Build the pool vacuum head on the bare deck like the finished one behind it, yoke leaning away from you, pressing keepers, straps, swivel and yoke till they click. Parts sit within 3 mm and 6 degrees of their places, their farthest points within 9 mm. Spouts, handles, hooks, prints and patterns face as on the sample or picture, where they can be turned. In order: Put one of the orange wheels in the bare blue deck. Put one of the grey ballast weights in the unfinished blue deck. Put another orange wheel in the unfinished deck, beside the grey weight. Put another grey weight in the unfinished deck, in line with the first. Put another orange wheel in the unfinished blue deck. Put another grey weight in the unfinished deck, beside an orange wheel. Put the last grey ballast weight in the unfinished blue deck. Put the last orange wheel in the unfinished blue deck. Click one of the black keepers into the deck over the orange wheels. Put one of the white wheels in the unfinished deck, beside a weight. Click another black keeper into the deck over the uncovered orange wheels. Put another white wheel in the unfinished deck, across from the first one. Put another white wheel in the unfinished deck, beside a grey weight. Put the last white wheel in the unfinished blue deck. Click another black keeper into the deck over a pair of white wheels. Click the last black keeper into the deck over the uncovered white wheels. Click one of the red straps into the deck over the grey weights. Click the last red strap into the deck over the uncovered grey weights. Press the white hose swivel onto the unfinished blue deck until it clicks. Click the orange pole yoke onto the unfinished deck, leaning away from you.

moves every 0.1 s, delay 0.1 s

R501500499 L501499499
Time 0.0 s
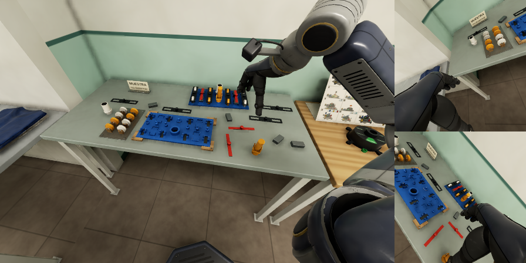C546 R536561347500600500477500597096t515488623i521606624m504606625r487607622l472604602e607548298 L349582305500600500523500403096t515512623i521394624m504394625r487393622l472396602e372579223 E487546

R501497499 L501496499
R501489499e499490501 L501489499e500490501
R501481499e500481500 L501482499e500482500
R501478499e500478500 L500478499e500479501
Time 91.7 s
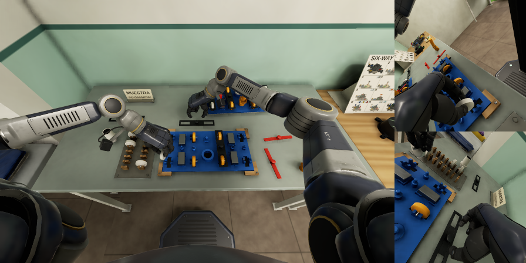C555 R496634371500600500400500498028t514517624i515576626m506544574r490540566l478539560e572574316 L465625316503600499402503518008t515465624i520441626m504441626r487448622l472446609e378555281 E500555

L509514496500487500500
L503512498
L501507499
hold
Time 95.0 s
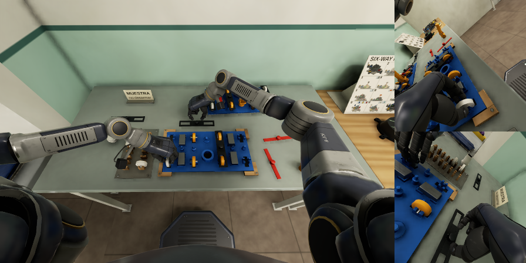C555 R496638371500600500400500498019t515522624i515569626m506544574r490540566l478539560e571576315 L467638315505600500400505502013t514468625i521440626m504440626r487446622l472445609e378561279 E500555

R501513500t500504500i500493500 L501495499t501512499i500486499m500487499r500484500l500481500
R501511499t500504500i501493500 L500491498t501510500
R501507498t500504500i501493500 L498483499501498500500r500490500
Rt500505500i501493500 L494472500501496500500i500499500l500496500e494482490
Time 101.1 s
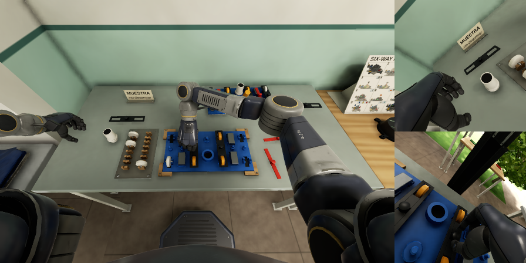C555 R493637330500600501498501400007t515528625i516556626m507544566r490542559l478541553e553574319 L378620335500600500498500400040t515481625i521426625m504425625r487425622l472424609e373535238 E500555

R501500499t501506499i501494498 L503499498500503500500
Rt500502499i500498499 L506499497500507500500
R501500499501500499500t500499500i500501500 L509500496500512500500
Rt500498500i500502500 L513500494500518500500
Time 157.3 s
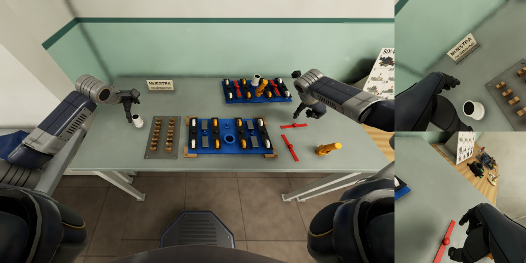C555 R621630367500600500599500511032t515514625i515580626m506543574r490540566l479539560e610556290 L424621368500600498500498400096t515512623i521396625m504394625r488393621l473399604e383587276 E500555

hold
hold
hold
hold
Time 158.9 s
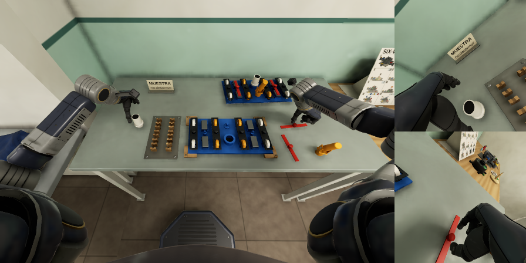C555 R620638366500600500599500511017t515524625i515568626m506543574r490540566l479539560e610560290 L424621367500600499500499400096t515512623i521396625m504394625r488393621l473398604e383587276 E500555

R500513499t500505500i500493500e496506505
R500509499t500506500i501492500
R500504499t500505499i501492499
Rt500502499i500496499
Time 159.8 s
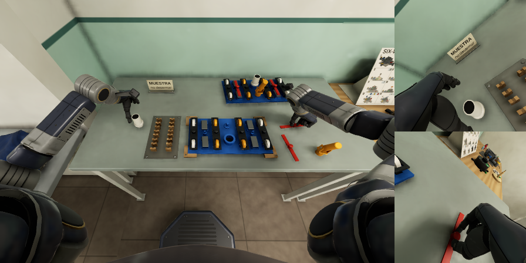C555 R620644366500600500599500511006t515530624i516558626m506543572r490540563l479539557e609563291 L424621367500600499500499400096t515512623i521396625m504394625r488393621l472398604e383587276 E500555

R499487499m500500497l500500498
R496476498500497500500m500500497r500501498l500501498
R490467496500493500500e507480492
R477465493500483500500m500500497r499501498l500501499e510474487 Le501499502
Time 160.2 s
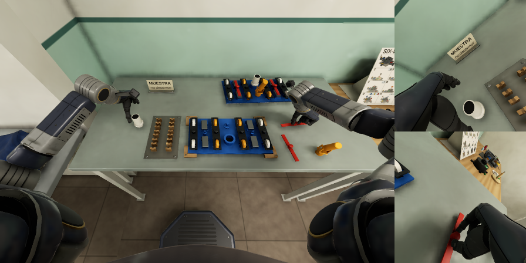C555 R620638366500600500599500513006t515530624i516558626m506544569r491540560l479539554e610560290 L424621367500600499500499400096t515512623i521396625m504394625r488393621l472398603e383587276 E500555

R464468490500474500500e511474482
R456479488500469500500e510483482
R454489488500467500500e508490484
R453496488500467500500e506493487
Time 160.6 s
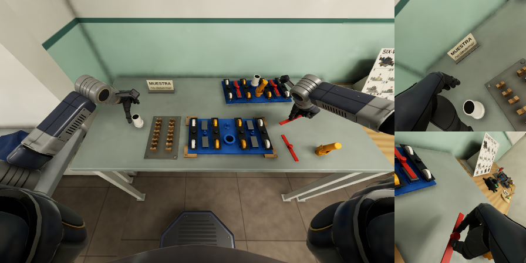C555 R606626363500600500588500547006t515530624i516558626m506544566r490541559l478540553e615551282 L424621367500600499500499400096t515512623i521396625m504394625r488393621l472398603e383587276 E500555

R454498488500466500500e505494488
R454500488500466501500e504495490
R454500487500467501500e502497494
R454502487500467500500e501498497
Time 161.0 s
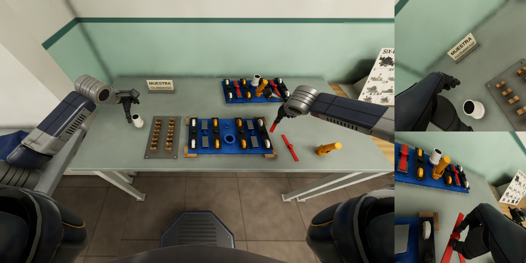C555 R585625358501600500553500585006t515530624i516558626m506544566r490541559l478540553e618547277 L424621367500600499500499400096t515512623i521396625m504394625r488393621l472398603e383587276 E500555

R456505488501468500500
R463509491500474501500
R473512493500480501500e499505504
R485514495500489501500e499507504
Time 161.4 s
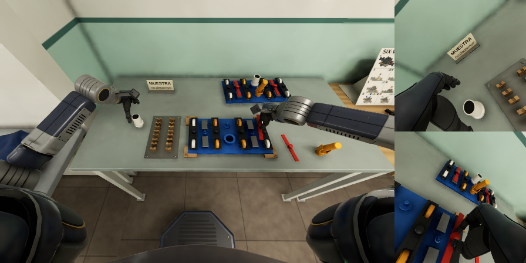C555 R568626354501600501514499599006t515530624i516558626m506544566r490541559l478540553e618548276 L424621367500600499500499400096t515512623i521396625m504394625r488393621l472397603e383587276 E500555

R495512497e499508504
R500507499500500500500
hold
hold
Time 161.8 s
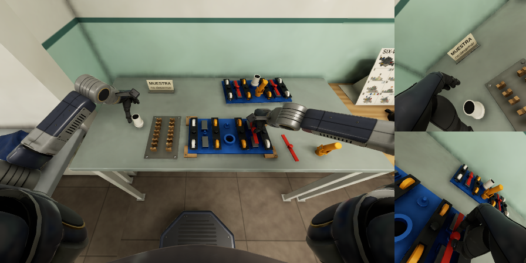C555 R562632352500600500500500600006t515530624i516558626m506544566r490541559l478540553e618550277 L424621367500600499500499400096t515512623i521396625m504394625r488393621l472397603e383587276 E500555

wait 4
R501499500
hold
R500499499
hold
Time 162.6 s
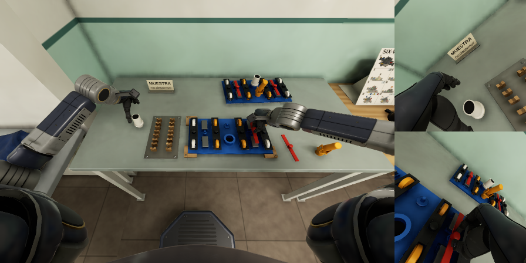C555 R562632352500600500500500600006t515530624i516558626m506544566r490541559l478540553e618550277 L424621367500600499500499400096t515512623i521396625m504394625r488393621l472397603e383587276 E500555

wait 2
R500500499 Lt500488502i500506501m500507500r500507500l500506503
R500502499501500500500 L500499499t500483502i500512501m500512500r500513500l500510505
R500504499 L500498499t500486501m500511500r500512500l500510504
R500505498 Lt500496500i500506499m500510500r500505500
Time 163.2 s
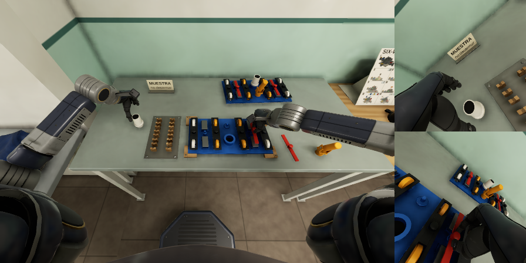C555 R562633352500600501500499600006t515530624i516558626m506544566r490541559l478540553e618551277 L424621367500600499500499400080t515499625i521406627m504403625r488403621l472405607e383587276 E500555

R500505499 Lt500498500i500500499m500505500r500505500
R500504499 Li500502500m500504500
R500504499 Lt500495500i500499500m500499500
R500505499 Lt500499500m500501500
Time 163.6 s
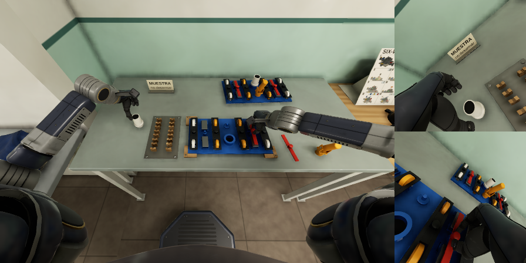C555 R562635352500600501500499600006t515530624i516558626m506544566r490541559l478540553e618553277 L424621367500600499500499400071t515496625i521409626m504410625r488409621l472409608e383587276 E500555

R500505499 Lt500499500i500499500
R500504499 Lt500495500i500503500m500503500
R500506499 Lt500502500i500502500m500501500
R500508499 Ll500499500
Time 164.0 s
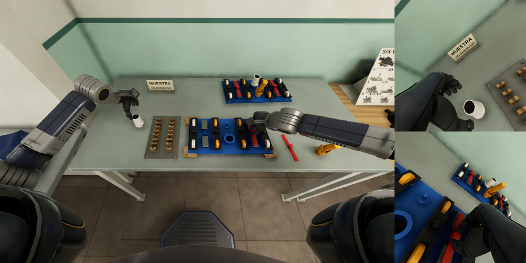C555 R563636353500600502500498600006t515530624i516558626m506544566r490541559l478540553e618555278 L424621368500600499500499400066t515492625i521410626m504411625r488410621l472409608e383587277 E500555

R501510499 Lm500499500
R500511499
R500514499
R500516499 Ll501502501
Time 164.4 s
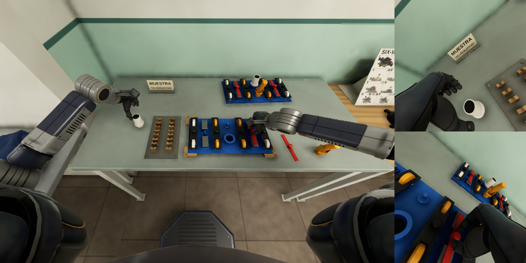C555 R563637354500600502500498600006t515529624i516557626m506544566r490541559l478540553e618555279 L424621368500600499500499400070t515496625i521410626m504411625r488410621l472408608e384587278 E500555

R501518498
R501520498 Ll500501500
R501501502500500500500 L501501502l500499500
hold
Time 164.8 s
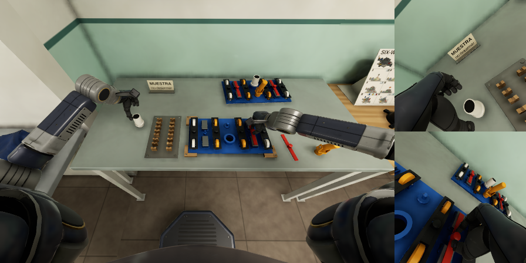C555 R563637354500600502500498600006t515530624i516558626m506544566r490541559l478540553e618556279 L424621368500600499500499400070t515496625i521410626m504411625r488410621l473411609e384587278 E500555

hold
Rr500501499l500501499
hold
Ri501495498
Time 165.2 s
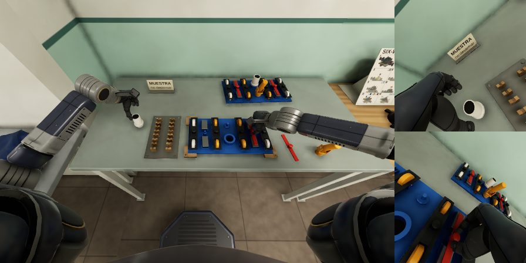C555 R563636353500600502500498600007t515527625i516556625m506544566r490542558l478541553e618555278 L424621368500600499500499400070t515496625i521410626m504411625r488410621l473409609e384587277 E500555

R500500500500500500500t500509498
hold
hold
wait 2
R500499499
